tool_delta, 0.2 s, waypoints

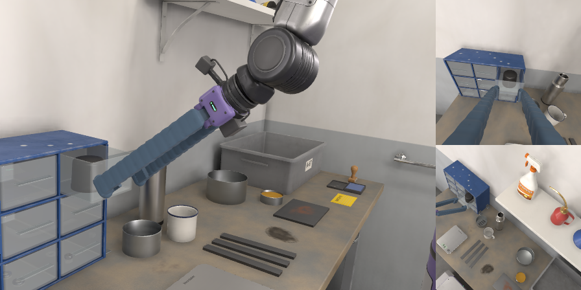R -172 262 784, -67 64 39, 50 0 86, 74. Camera 513, 2 22 98, 100 -8 0

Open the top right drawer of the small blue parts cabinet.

R482499478500499500485
